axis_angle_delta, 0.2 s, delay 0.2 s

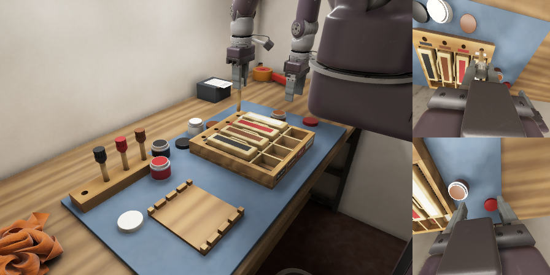R 343 -319 918, 1 0 -100, 0 -100 0, 70. L 473 -162 974, -1 1 -100, 1 -100 -1, 27. Base. Camera -7 579 1276, 56 -66 -50, -77 -64 -2

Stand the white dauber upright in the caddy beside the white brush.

right position: 0.0 0.0 0.0
left position: -0.1 0.1 -0.7; rotation: -0.90 -0.43 -0.05 0.4; gripper: 1.7
base: 0.0 0.0 0.0
